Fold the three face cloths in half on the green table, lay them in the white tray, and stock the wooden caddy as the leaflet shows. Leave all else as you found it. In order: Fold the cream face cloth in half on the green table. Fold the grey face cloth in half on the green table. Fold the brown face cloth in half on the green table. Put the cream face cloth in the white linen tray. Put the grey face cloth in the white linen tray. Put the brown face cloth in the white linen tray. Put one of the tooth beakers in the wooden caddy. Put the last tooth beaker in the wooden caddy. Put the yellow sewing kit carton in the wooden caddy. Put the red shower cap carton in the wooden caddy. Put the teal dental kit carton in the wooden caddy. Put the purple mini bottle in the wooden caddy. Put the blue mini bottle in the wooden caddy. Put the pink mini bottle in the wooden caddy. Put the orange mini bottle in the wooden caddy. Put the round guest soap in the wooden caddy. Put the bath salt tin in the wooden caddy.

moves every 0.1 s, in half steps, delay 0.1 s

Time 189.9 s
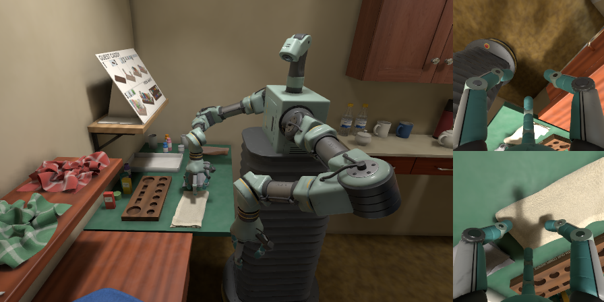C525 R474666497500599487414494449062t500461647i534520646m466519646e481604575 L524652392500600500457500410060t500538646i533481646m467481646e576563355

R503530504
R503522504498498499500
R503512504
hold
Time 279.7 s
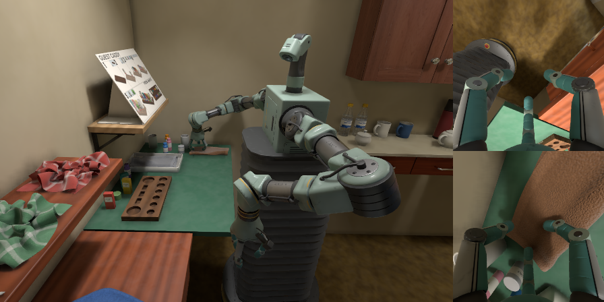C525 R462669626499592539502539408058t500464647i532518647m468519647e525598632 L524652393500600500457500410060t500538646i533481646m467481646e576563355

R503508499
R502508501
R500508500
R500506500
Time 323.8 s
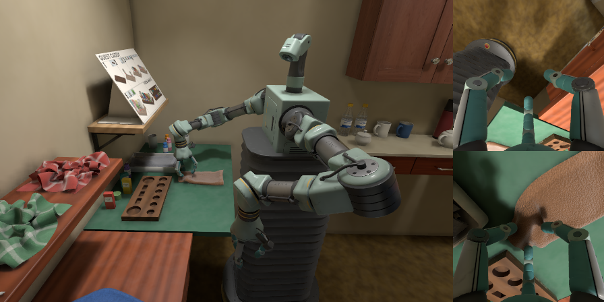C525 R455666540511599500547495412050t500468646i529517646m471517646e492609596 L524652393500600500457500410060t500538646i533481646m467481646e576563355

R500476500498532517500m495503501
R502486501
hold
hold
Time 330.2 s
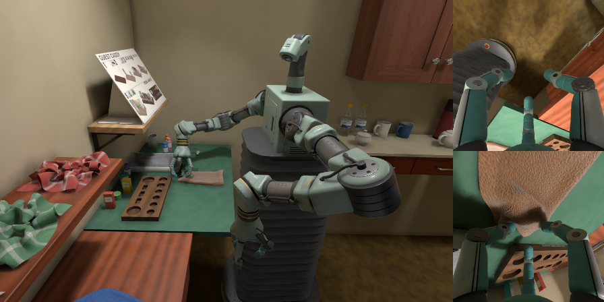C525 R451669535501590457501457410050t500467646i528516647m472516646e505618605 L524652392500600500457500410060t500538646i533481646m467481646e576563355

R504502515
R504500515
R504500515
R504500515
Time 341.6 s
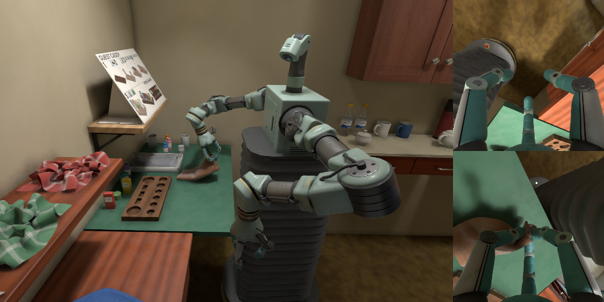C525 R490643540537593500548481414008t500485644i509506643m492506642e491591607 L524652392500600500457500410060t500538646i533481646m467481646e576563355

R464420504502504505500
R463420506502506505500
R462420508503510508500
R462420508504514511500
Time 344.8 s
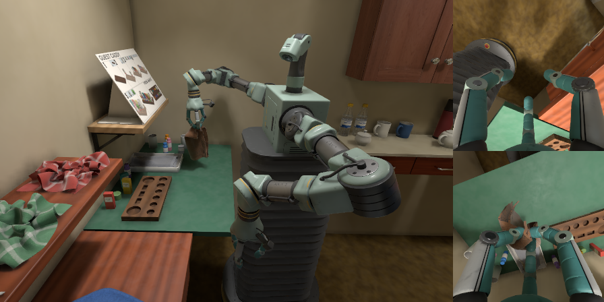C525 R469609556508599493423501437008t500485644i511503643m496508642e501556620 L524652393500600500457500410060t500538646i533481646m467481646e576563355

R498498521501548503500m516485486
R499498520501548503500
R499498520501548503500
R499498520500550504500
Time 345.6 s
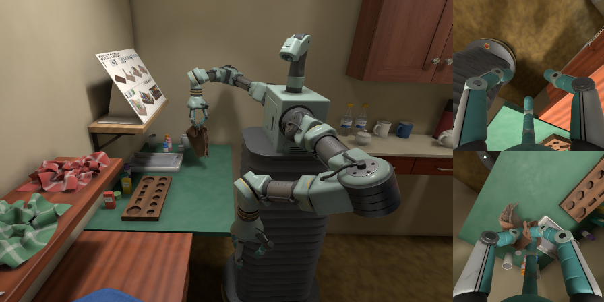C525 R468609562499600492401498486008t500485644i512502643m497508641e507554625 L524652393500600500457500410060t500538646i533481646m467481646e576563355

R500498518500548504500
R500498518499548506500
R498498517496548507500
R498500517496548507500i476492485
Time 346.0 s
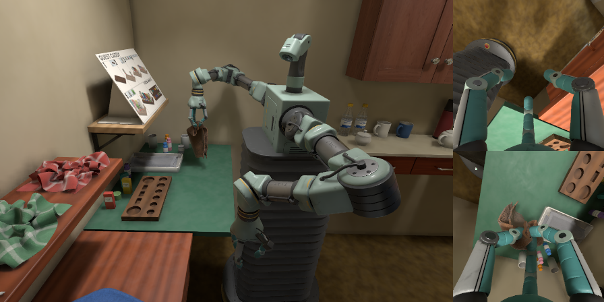C525 R467609565494600492401495514008t500485644i512502643m498508641e510553627 L524652393500600500457500410060t500538646i533481646m467481646e576563355

R498500517496548507500
R499500515496548507500
R499498515496548509500
R499500515496548509500
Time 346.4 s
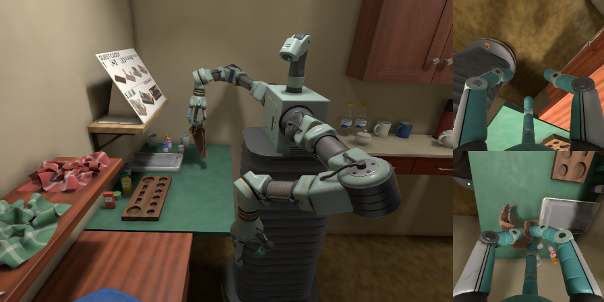C525 R466610568487599493411492545008t500485644i513501643m499508641e514553630 L524652393500600500457500410060t500538646i533481646m467481646e576563355

R498500517496548509500
R498500517496548507500
R499498515496548507500
R499500515496548507500
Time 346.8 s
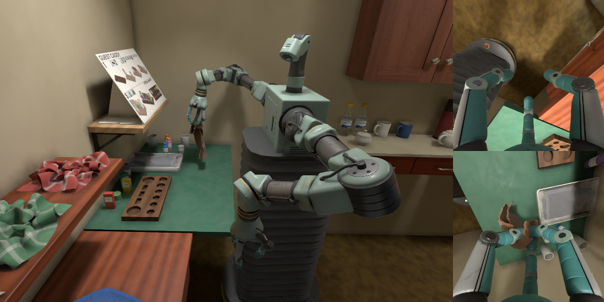C525 R465610570481598495425489565008t500486644i513501643m499508641e516553631 L524652393500600500457500410060t500538646i533481646m467481646e576563355

R499500515496548507500
R498498513496540507500
R500498509497532505500t500519490
R502498505498518504500
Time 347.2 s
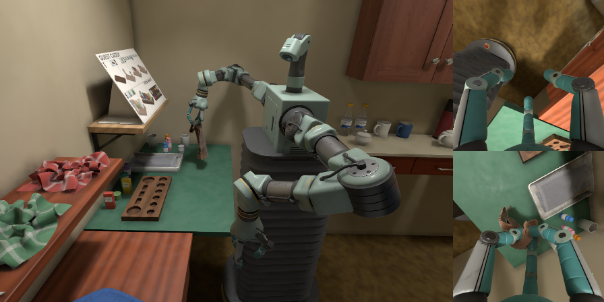C525 R465610572477597498445488583008t500486644i513501643m500508641e517553632 L524652393500600500457500410060t500538646i533481646m467481646e576563355

hold
hold
Ri475492484m513484487
hold
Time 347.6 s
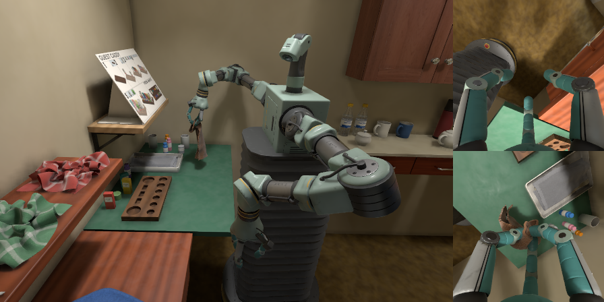C525 R464610573475597499450488586008t500486644i513501643m500509641e518553632 L524652393500600500457500410060t500538646i533481646m467481646e576563355

hold
hold
Rt500519489
hold
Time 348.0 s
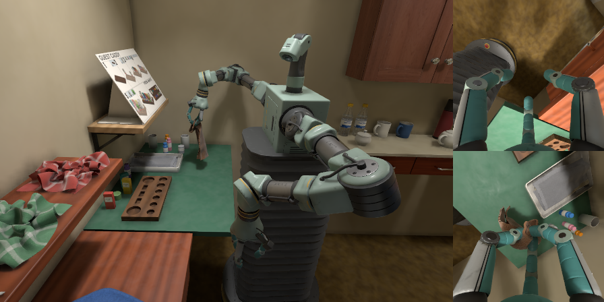C525 R464610573475597499450488586008t500486644i513501643m500509641e518553632 L524652393500600500457500410060t500538646i533481646m467481646e576563355

hold
hold
hold
hold
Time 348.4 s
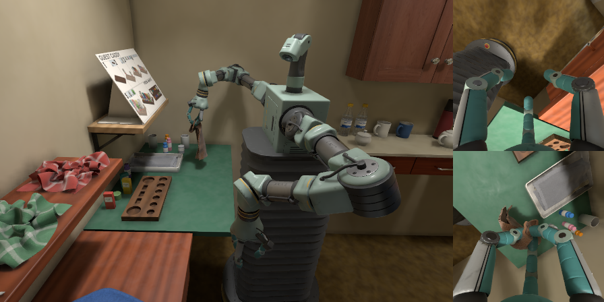C525 R464610573476597499450488586008t500486644i513501643m500509641e518553632 L524652393500600500457500410060t500538646i533481646m467481646e576563355

hold
hold
hold
hold
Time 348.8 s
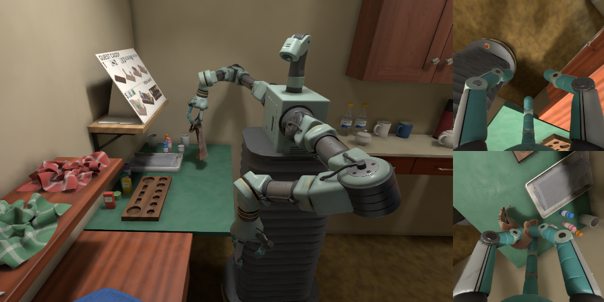C525 R464610573476597499450488586008t500486644i513501643m500509641e518553632 L524652393500600500457500410060t500538646i533481646m467481646e576563355

hold
hold
hold
hold
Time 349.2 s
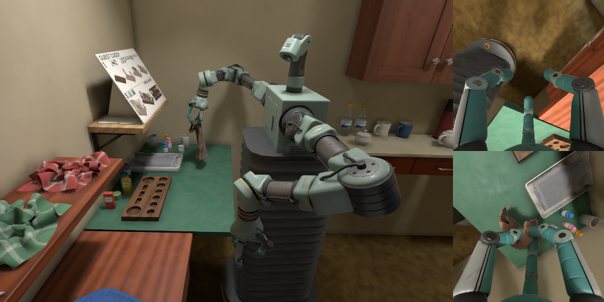C525 R464610573476597499450488586008t500486644i513501643m500509641e518553632 L524652393500600500457500410060t500538646i533481646m467481646e576563355

hold
hold
hold
hold
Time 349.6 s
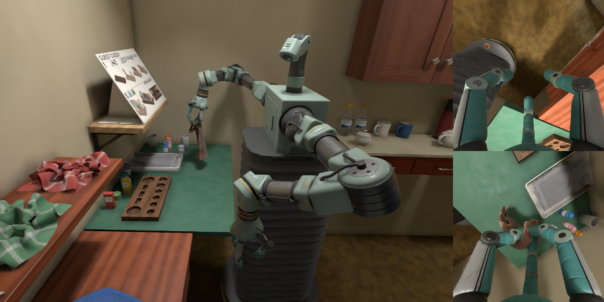C525 R464610573476597499450488586008t500486644i513501643m500509641e518553632 L524652393500600500457500410060t500538646i533481646m467481646e576563355

hold
hold
hold
hold
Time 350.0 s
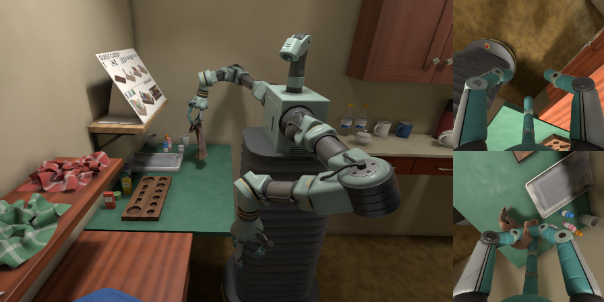C525 R464610573476597499450488586008t500486644i513501643m500509641e518553632 L524652393500600500457500410060t500538646i533481646m467481646e576563355

hold
hold
hold
hold
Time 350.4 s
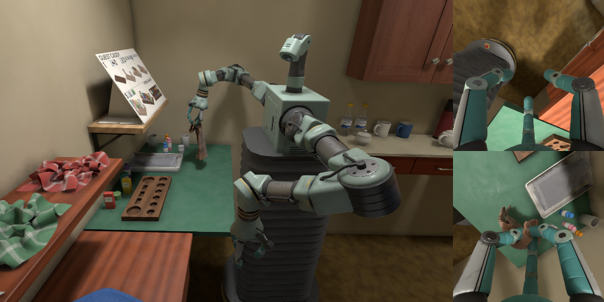C525 R464610573476597499450488586008t500486644i513501643m500509641e518553632 L524652393500600500457500410060t500538646i533481646m467481646e576563355

hold
hold
hold
hold
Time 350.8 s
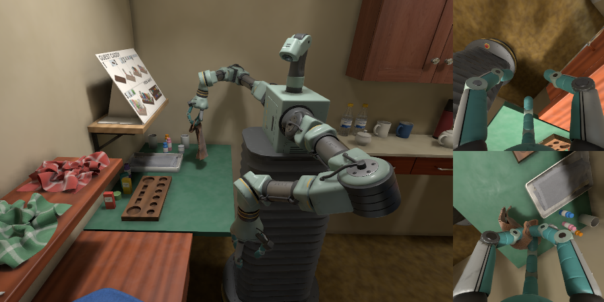C525 R464610573476597499450488586008t500486644i513501643m500509641e518553632 L524652393500600500457500410060t500538646i533481646m467481646e576563355

hold
hold
R498506504500502504500
R492518507502502510500
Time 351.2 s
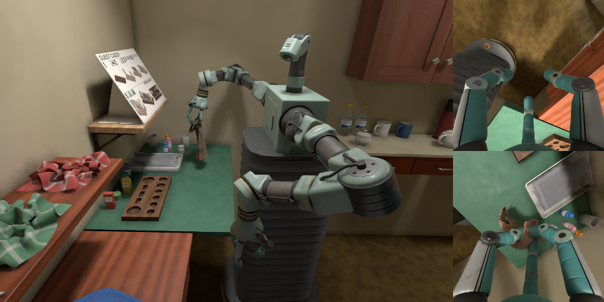C525 R464610573475597499450488586008t500486644i513501643m500509641e518553632 L524652393500600500457500410060t500538646i533481646m467481646e576563355

R486534511500502518500
R480544512500500522500
R476548512499500524500
R471548512501500525500
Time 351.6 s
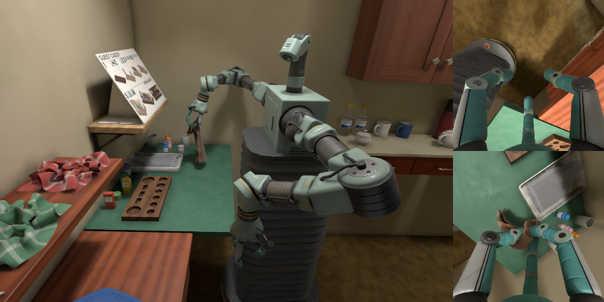C525 R461616574466594499452483586008t500486644i513501643m500509641e519557634 L524652393500600500457500410060t500538646i533481646m467481646e576563355

R466546510500500522500
R463544506501500521500
R460542504500500518500
R460542504500500518500
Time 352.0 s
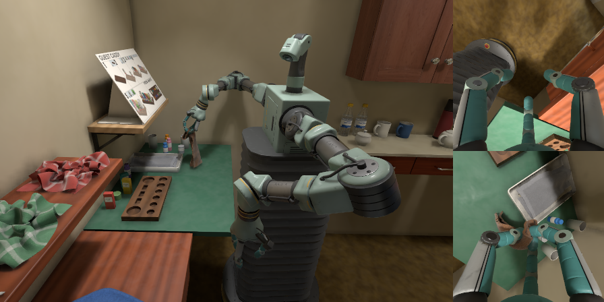C525 R454625576454589500454476586008t500487644i513502643m500509641e519564635 L524652393500600500457500410060t500538646i533481646m467481646e576563355

R460544504500500518500
R460544504499500520500
R456540503499500520500
R454536502500500518500
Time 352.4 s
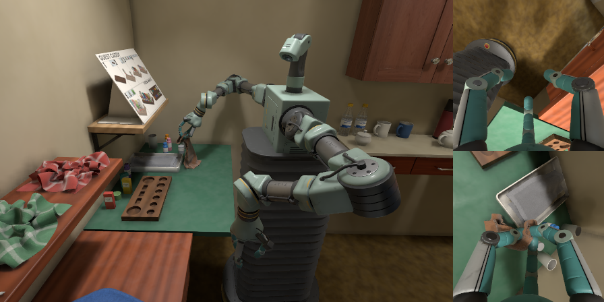C525 R447632577446584500457472586008t500487644i513502644m500509641e518567634 L524652393500600500457500410060t500538646i533481646m467481646e576563355

R450530502500500518500
R448526501499500515500
R446524500498500517500
R446522500499500515500
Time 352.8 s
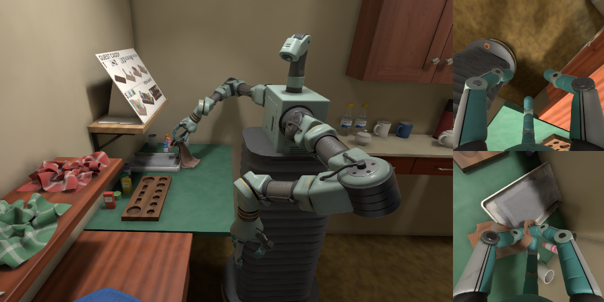C525 R438637577438579499459469586008t500487644i513502644m500509641e515572632 L524652393500600500457500410060t500538646i533481646m467481646e576563355

R446524500498500517500
R445522499499500515500
R444522501499502515500
R445520499500500513500
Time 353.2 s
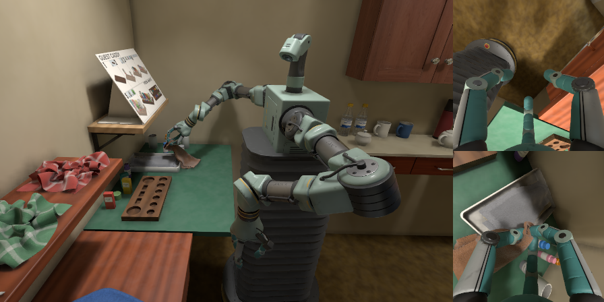C525 R428642577431573499462466586008t500487644i513502644m500510641e511576630 L524652393500600500457500410060t500538646i533481646m467481646e576563355

R445520499500500513500e471518477
R444518496501500512500e467516472
R443518498501500512500e466518470
R443516498500500509500e470520471
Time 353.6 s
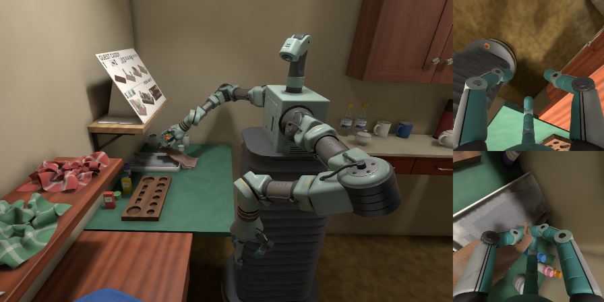C525 R417646576426567499465463586008t500487644i513502644m500510641e505580624 L524652393500600500457500410060t500538646i533481646m467481646e576563355

R443518498500500509500e469522469
R445518497500500509500e471520470
R453514496500500509500
R463508497t500518490
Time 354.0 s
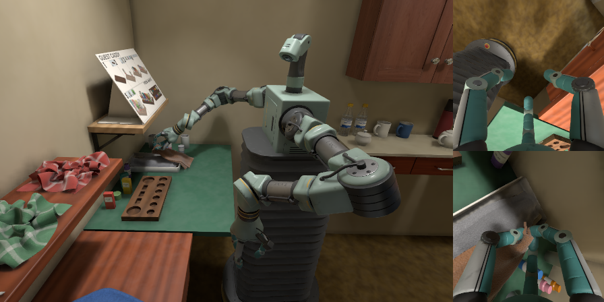C525 R407649575423564499467461586008t500487644i513502644m500510641e500583620 L524652393500600500457500410060t500538646i533481646m467481646e576563355

R480504499500502504500
hold
hold
R502496501499500502500
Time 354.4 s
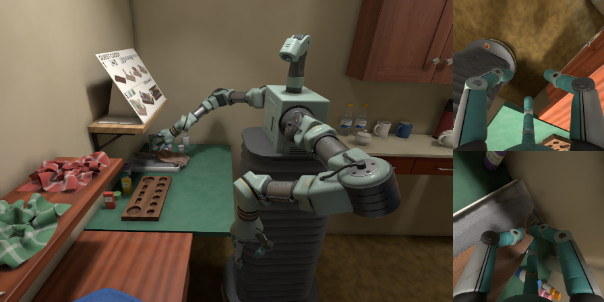C525 R404650575422562500468460586008t500487644i513502644m500510641e499585618 L524652393500600500457500410060t500538646i533481646m467481646e576563355

hold
R501498503
hold
hold
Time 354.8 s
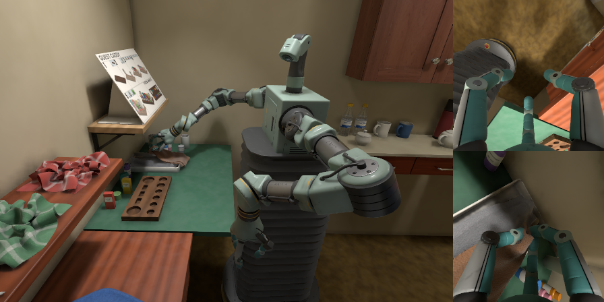C525 R404650575422562499468461586008t500487644i513502644m500510641e499585618 L524652393500600500457500410060t500538646i533481646m467481646e576563355

hold
R496498498500500500500
R487500494501500498500
R476504486
R466508483500500496500
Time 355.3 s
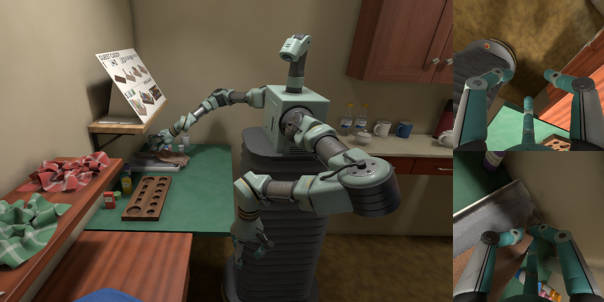C525 R402650575422563499468461586008t500487644i513502644m500510641e498585616 L524652393500600500457500410060t500538646i533481646m467481646e576563355

R461510480500500496500
R458510481499500493500
R458512486499500493500
R458514490500500491500e461494449
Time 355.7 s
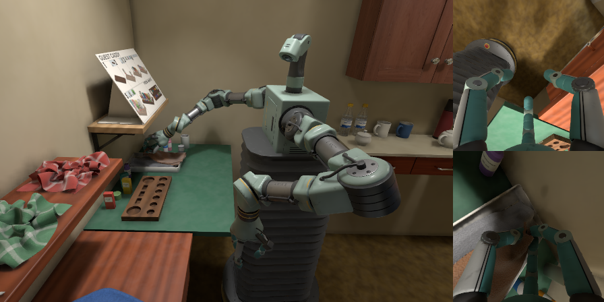C525 R395653571425566499466462586008t500487644i513502644m500510641e492585610 L524652393500600500457500410060t500538646i533481646m467481646e576563355

R459516497500500491500e460492446
R459516502500500491500
R457518505501500489500
R457520505501500489500
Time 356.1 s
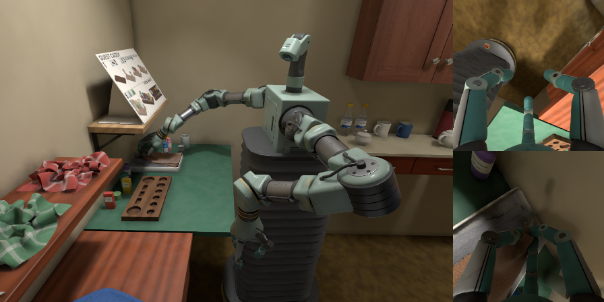C525 R388656571428569499464464586008t500487644i513502644m500510641e487584603 L524652393500600500457500410060t500538646i533481646m467481646e576563355

R460520504500500487500
R464522504501502485500
R470520505500502487500
R479518503499500488500
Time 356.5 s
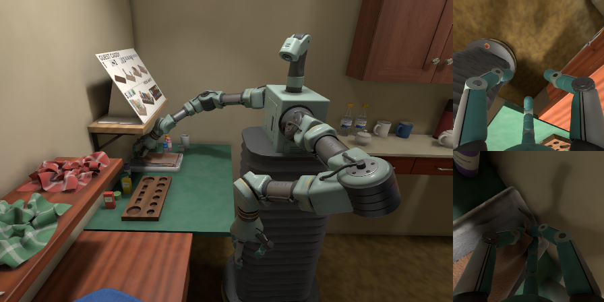C525 R380661572435576500461467586008t500487644i513502644m500510641e480585590 L524652393500600500457500410060t500538646i533481646m467481646e576563355

R490512502499500493500m513483487
hold
hold
hold
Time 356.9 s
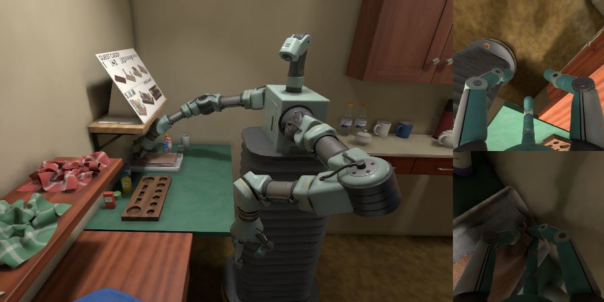C525 R379663572437578499460468586008t500487644i513502644m500510641e479587586 L524652393500600500457500410060t500538646i533481646m467481646e576563355

hold
hold
R504496500
R506496501
R506496501
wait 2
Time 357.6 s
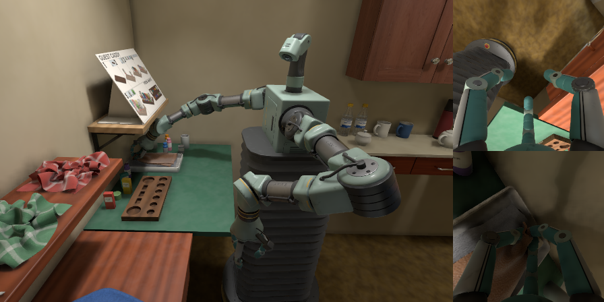C525 R379662572437578499460468586008t500487644i513502644m500510641e479587586 L524652392500600500457500410060t500538646i533481646m467481646e576563355

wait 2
R504496500486500502500
R505496498473500504500
R507496499463500506500
R505494498461500507500i474491483
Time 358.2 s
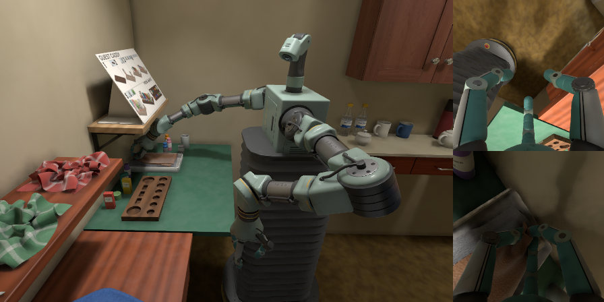C525 R379662571436577493460476589008t500487644i513502644m500509641e481589590 L524652392500600500457500410060t500538646i533481646m467481646e576563355

R505494498459500506500t500519489
R504492497462500505500t500518490i475491484
R505492498472502506500t500511494i483496490m504488494
R505490498t500496500i499506499m487498503
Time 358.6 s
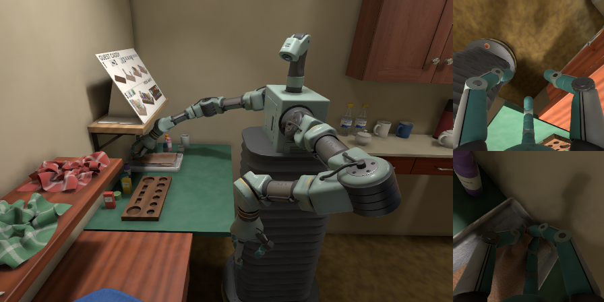C525 R379662570434572477461493592008t500487644i513501644m501509640e484594593 L524652393500600500457500410060t500538646i533481646m467481646e576563355

R505490498496502504500t500485502i511513503m475505506
R505490498t500484502i513514503m472506506
R505490498500500504500t500486501i513510503m475507505
R505490498500500504500t500494500i506504501m482506502
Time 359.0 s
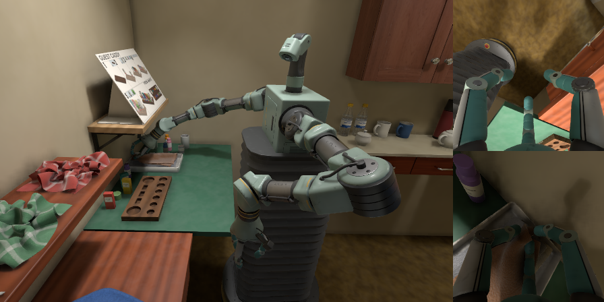C525 R380661570432569474462498592037t500472647i522513646m479513646e485594595 L524652393500600500457500410060t500538646i533481646m467481646e576563355

R505490498t500499500m488504501
R505490498498502504500t500502500
R505490498m497501500
R505490498500502504500m500501500e496486503
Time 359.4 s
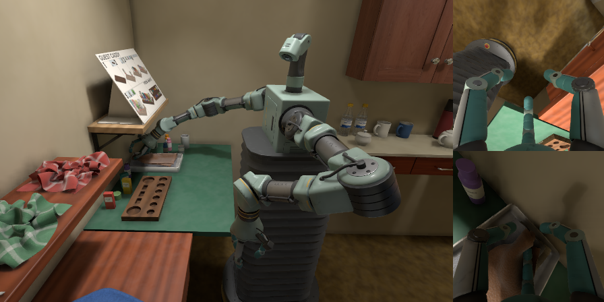C525 R380659569430567474462497593050t500469647i526516647m466517647e486593597 L524652393500600500457500410060t500538646i533481646m467481646e576563355

R505490498m502500500
R507488499503502504500m503499500
R511484501502504505500m505498500
R519482498503504508500m506498500
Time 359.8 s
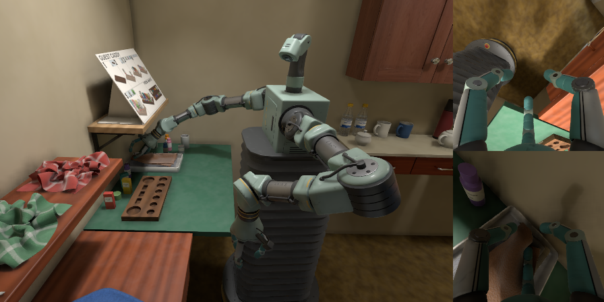C525 R380658569429566475463496593048t500470647i526516647m468517647e485590598 L524652393500600500457500410060t500538646i533481646m467481646e576563355

R524480496503502508500m505498500
R536480491507500508500
R553472493514498507500
R571464493522496509500
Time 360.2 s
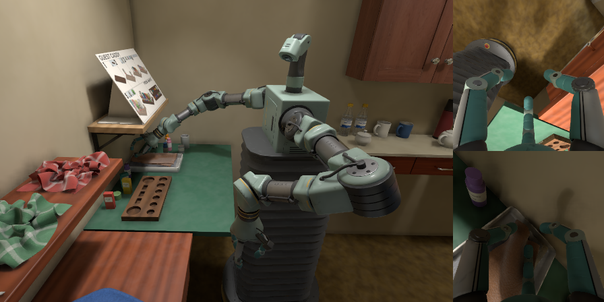C525 R383656569426563477465492593045t500470647i526516647m473515647e486586602 L524652393500600500457500410060t500538646i533481646m467481646e576563355

R583456499530492506500
R590460498538488501500
R593468498541484494500
R590472494541482489500e515456528
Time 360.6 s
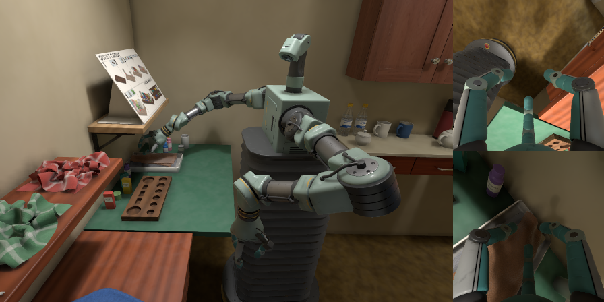C525 R397649568425565486461474588044t500470647i526516647m474515647e496585615 L524652393500600500457500410060t500538646i533481646m467481646e576563355

R584482498536480482500
R576488500532478476500
R569494501529478470500
R566494502526476466500
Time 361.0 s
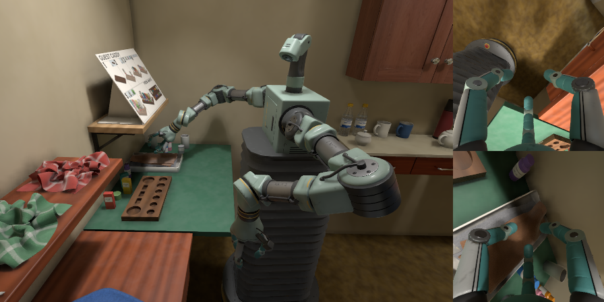C525 R410647568432573492450461577044t500470647i526516647m474515647e498579618 L524652393500600500457500410060t500538646i533481646m467481646e576563355

R564494501526476466500
R560496501523478467500
R551496501521482472500
R540496500515486479500
